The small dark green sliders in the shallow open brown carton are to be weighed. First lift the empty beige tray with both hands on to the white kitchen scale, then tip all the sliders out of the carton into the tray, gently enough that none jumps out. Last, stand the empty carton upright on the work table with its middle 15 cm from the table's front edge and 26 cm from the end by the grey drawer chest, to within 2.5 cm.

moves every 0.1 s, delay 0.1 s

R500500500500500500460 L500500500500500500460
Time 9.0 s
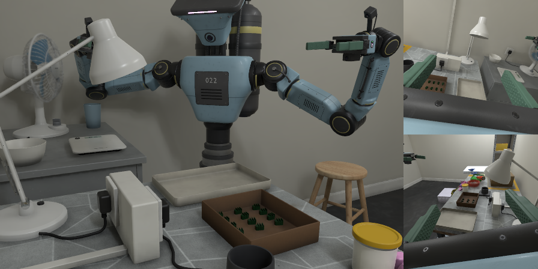C513 R422493537563507423425481437110e381532640 L579492487407507464464496593110e628552546

R500501499501501500460 L499501500500500500460
R501502498503504500460 L497503499500500499460
R502504497505507500460 L496505499501500497460
R503507495508510500466 L494507499502500496464
R503509494510512500500 L492509498502500496500
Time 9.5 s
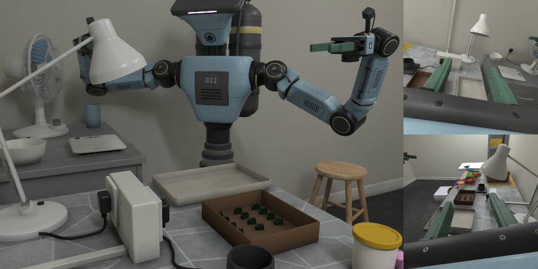C513 R423495536558512419421484441053e380528643 L578493487407510464464496593055e628552546

R503509494511514500500 L490512497502499495500
R503509494512515500500 L489514497502499494500
R503509494512515500500 L487515497503500493500
R502510493511515500500 L485517496503500492500
R502510494511515500500 L485517496503499492500
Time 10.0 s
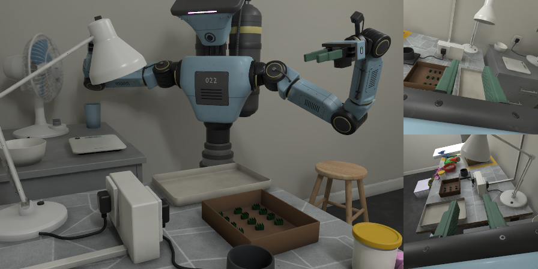C513 R425500533535530411408494462041e379522641 L572501485409522464463496593040e629551547

R502509495511515499500 L485517496503499492500
R502508495511515499500 L486518496503500492500
R503509495511515500500 L486518496503500492500
R504509495511515500500 L485517496503499492500
R504510495510516499500 L485517496503499492500
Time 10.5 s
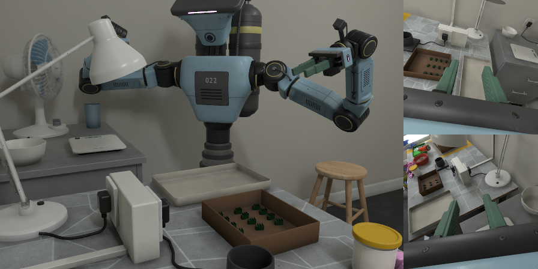C513 R426505530510549413401500488041e380524623 L563511483414537465461497592040e630548546

R504510495509516499500 L485517496503499492500
R505510496509516499500 L485518496503499492500
R506510496509517498500 L485517496503500492500
R506510496507517498500e511487470 L486517497503500492500
R507510496506517498500e510480476 L486517497503499492500e497498495
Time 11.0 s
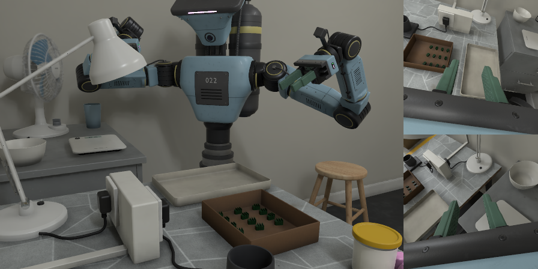C513 R429510528487563423402502519041e384520603 L555520480421552467460498591040e629545543

R507510496506518498500e510476480 L485518497503499492500e488500488
R508510496505518498500e512475481 L485517496503500492500e486501487
R508510496504518498500e513476481 L485517495503500492500
R509510496503518497500e514477482 L486517496503499492500
R509510496503518497500e516475483 L486517497504499492500
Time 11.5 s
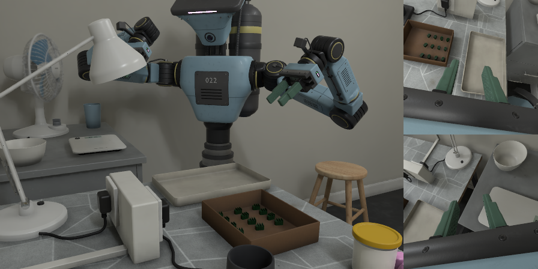C513 R433516525465570438414502551041e391508591 L547530478431565469458499591040e624544537

R509510496503518498500e517474484 L486517497503499492500
R509509497503517498500e518478484 L487516497503499492500
R510510497503518497500e520478484 L487515497503500492500
R510510497503518497500e520480485 L489513497502500494500
R510509497503517498500e519484486 L491511498502500495500
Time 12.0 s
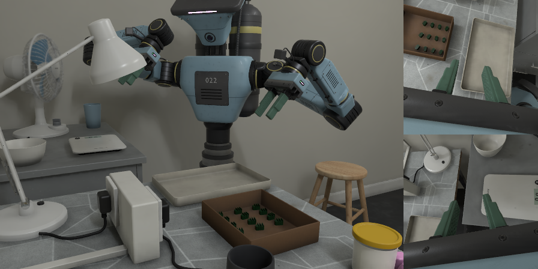C513 R439521523450575457437502577041e400495582 L540539477442577473457500590040e616543531

R508508498503514498500e518487488 L492509498502499496500
R506506498502511498500e514490492 L493507499501499496500
R504503499501507499500e509494495 L496505499
hold
hold
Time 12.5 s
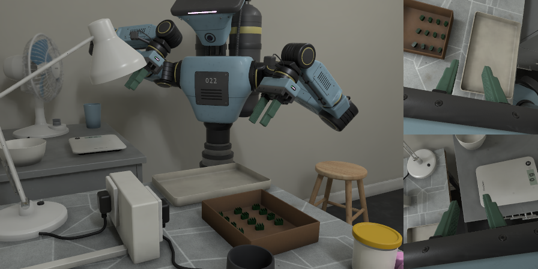C513 R442524522444578471454500589041e409488576 L537543476447581474456500590040e612544528

R501501499
R506507494500500499500e506497496 L500503500501500500500
R512513487501500498500e512493493 L499507499
R518520480501500498500e521488489 L498512499
R523526475501501497500e529486486 L498515498
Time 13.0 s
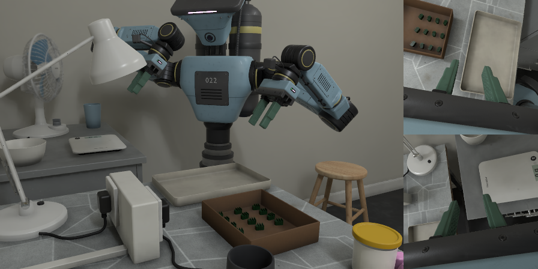C513 R447530517446579472454500589041e414485573 L536546476447581475456500590040e612545529

R526528472502501497500e535489483 L498519498
R527529470502501497500e533502479 L497523497
R526533471501500497500e530514477 L496526497
R524536473501500497500e526523478 L496527497
R522540476501500497500e524527480 L496526498
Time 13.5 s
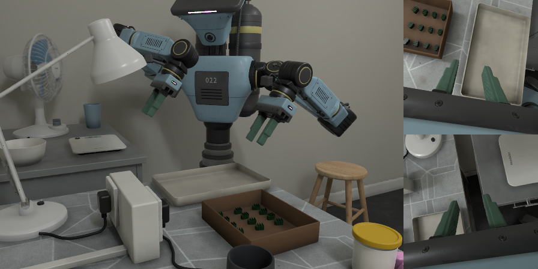C513 R459545503449582475456499590041e429485564 L535557474447581475456500590040e612549531

R519541479500500498500 L497523497
R514540483 L497519498
R510536488500500499500 L498514499
R506527493 L499510499
R503517496 L499507499
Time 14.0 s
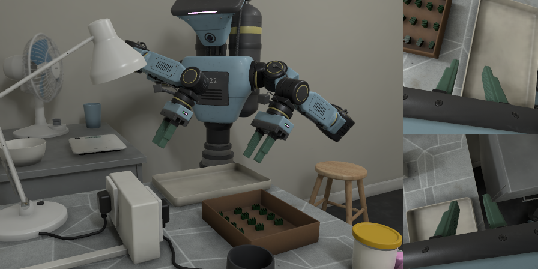C513 R468567494451584477457499590041e441501555 L533568473447581475456500590040e612554533

R501508498
hold
L500500500
hold
R500501500 L500501500
R501507500 L501507500
R501516500 L502515500
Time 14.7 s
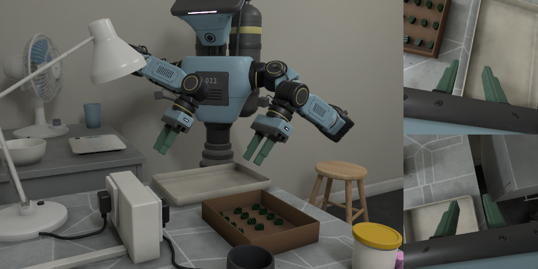C513 R468569494451584476456500590041e441502555 L533569473447581475456500590040e612555534

R502527500 L503524500
R502533501 L502530500
R502532501 L502529500
R501526500 L501524500
R500520500 L501518500
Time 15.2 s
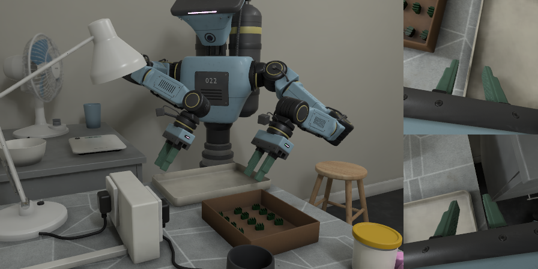C513 R469584494451584477456500590041e444512553 L534582473447581475456499590040e614559538

R500514500 L500513500
R500508500 L500507501
R500502500
hold
hold
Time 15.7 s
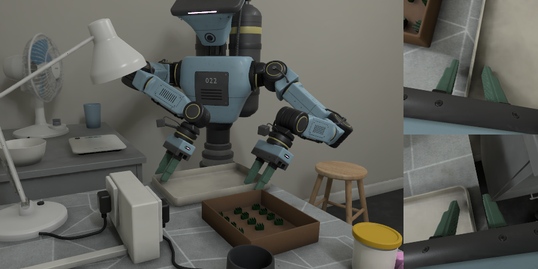C513 R469589494451584477456500590041e444515553 L534587473447581474456500590040e614561539

R500500500500499500460 L500500500500500500460
hold
hold
hold
hold
hold
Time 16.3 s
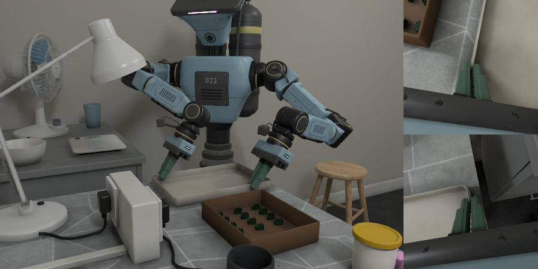C513 R469589494451584476456500590003e444514553 L534587473447581475456499590003e614561539

hold
hold
R500492501 L500492499
R499483501 L499483500
R498471501 L498471501
R497462503 L497462502
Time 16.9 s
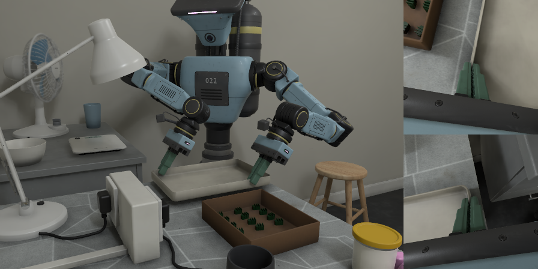C513 R469584494451584476456500590002e443512553 L534582474447581475457499590003e614560538

R492456506 L492455504
R485456510 L484455509
R473464516500500500500 L473463515
R464475522e462477520 L463475520
R458488525e459483523 L457487523500500500500
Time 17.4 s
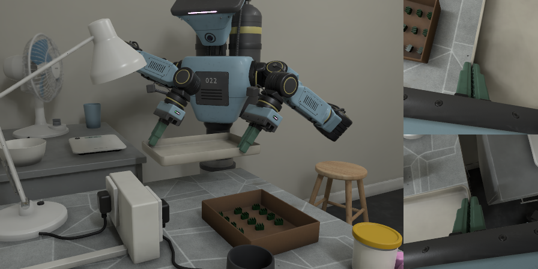C513 R460563500451584476457500590002e433499558 L525561479447581475457500590003e609553531

R455495526 L455494525e468508490
R455499526 L455498526
R455500527 L454499526
R455500527 L454499526
R456500527 L455499525
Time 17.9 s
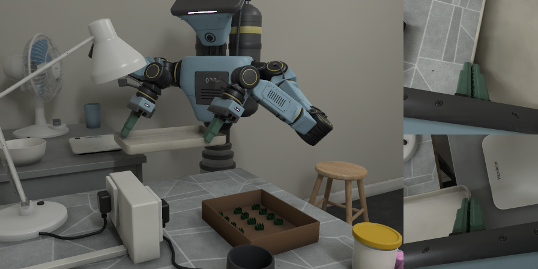C513 R435561514451584476457500590002e411493572 L500559493447581475458500591003e591555525

R456500527 L454499525
R455500527501500500500e469501540 L454499526500500501500
R455500527e471501543 L454499526
R456500527500500500500e474505544 L455499526
R456500526e476508546 L455499525
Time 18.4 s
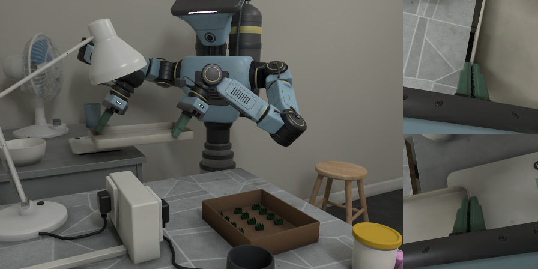C513 R411561528451584477457500590002e392494594 L476559507448582476458500591003e569555522

R456500526 L454499526
R455500526 L454499526e457498510
R457502526 L455501526e459499513
R462506523 L460506523
R469510519 L467509519
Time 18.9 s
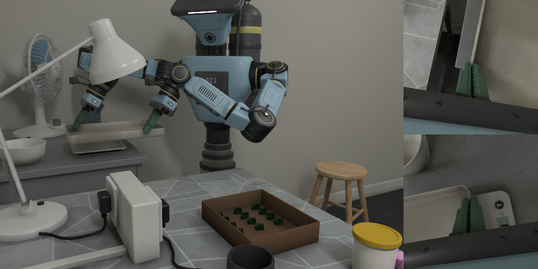C513 R385562544451584476458500591002e381503623 L450560522448582476458500591003e543553528

R479510512e496517520 L477510512500500502500
R488509507 L486508507
R495506503 L493505504
L498501501
hold
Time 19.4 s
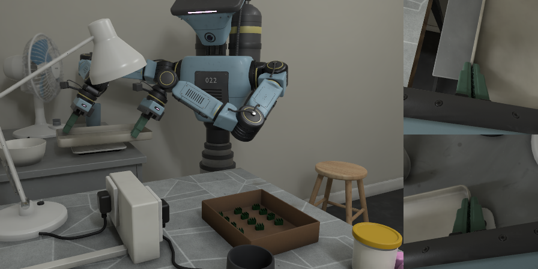C513 R378566548450584477458500591002e379508630 L443564526447581476459500591003e538553531

hold
R503504497 L501503497
R504508494 L502507494
R504509494 L502508495
R503508497 L501507497
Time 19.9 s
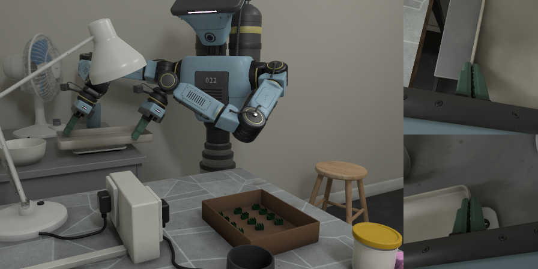C513 R379568546450584477458500591002e379508627 L444566524447581476459500591003e539555530

R502507499 L500507499
R501507499 L499506499
hold
hold
R501503500500500499532 L499501500499499501528
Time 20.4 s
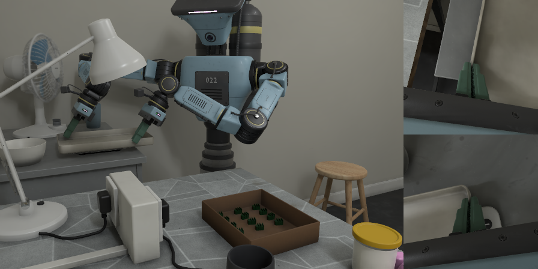C513 R379570546450583477458500591002e379508626 L444568524447581476459500591003e540556531

R501501500 L499500500
hold
R500497499 L500498500500500500500
R501491499 L500492500
R501484500 L500482499
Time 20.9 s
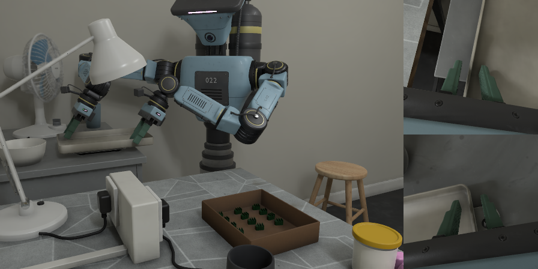C513 R379569546451584477458500591034e379508627 L444568524447581476458500591031e540556531

R502473501 L501470499
R502463502 L504461497
R502456505500498501500 L515462488500500501500e503484490
R503452508500496502500e501489513 L526469477e516491488
R503451514499492502500e501493522 L535483469499500501500
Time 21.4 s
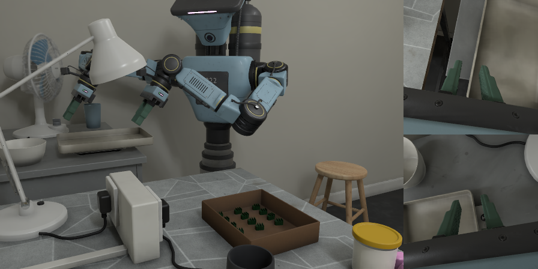C513 R380551547451584476456500590034e380505629 L448550520446581475458500591031e538548527

R501455520498488503500 L539495466499500501500
R500463524497486504500 L541502465500499501500
R501468525497484504500 L541501464499499501500
R501472526497483504500 L541502463499500501500
R501475527497484504500 L541502464500500501500
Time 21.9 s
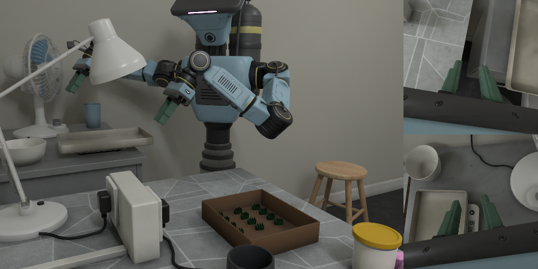C513 R381529559454579459435501576034e380508645 L469548502444579474458500591031e557549521

R502478526496484504500 L541502464500499501500
R503480525496484503500 L540502465499499501500e533504501
R504482526497483503500 L541503465499500501500e532504502
R505484526497483503500 L541503465499500501500e531501502
R500500501500500500500 L494499506500500500500e496500500
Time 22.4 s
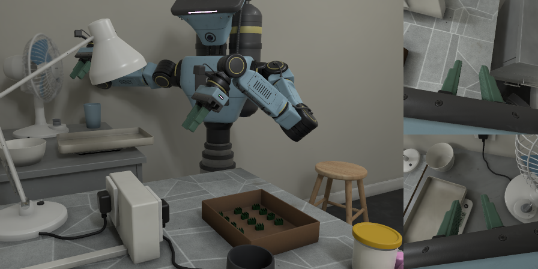C513 R382519570462574444418501557034e384521659 L494549480442577473457500590031e581550520

hold
R499499502 L485498512
hold
R501498501500499501500 L499500501
L500500500
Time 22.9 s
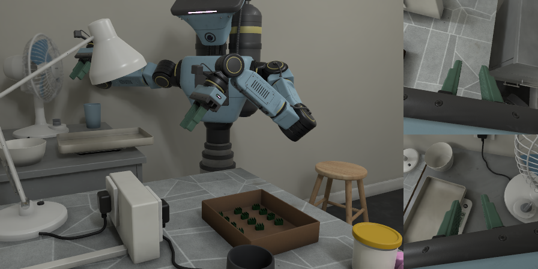C513 R382519570462574444418501557034e384521659 L488549485443577473457500590031e576550520

R499495498 L505501496
R497490494499500500500 L511503490
R495482490499499501500 L519506483
R494475487499498501500 L526508476
R492469483498498501500 L532510471
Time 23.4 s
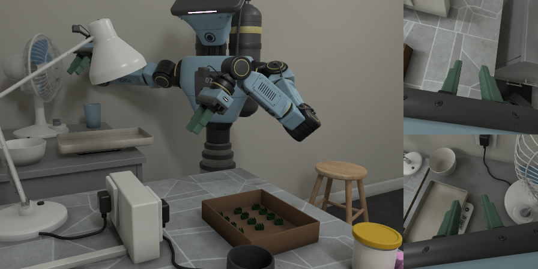C513 R381513568462573443417501555034e383518657 L494550480443577473457500590031e580551521

R491465480498499502500 L536511468499500501500
R491463480498499502500 L537511467
R491462480498498502500 L537511467
R490462480497498502500 L536511467
R491464480498498502500e503474483 L535511468500500501500e511499503
